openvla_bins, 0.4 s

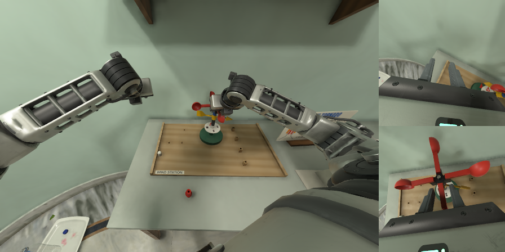R 126 -73 552, -7 13 99, 100 -6 7, 36. L -193 -116 486, -21 -3 98, 96 -19 20, 35. Base. Head -26 43. Camera 547, 0 -73 -68

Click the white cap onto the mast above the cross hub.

128 128 128 128 128 128 83 128 128 128 128 128 128 81 128 128 128 128 128
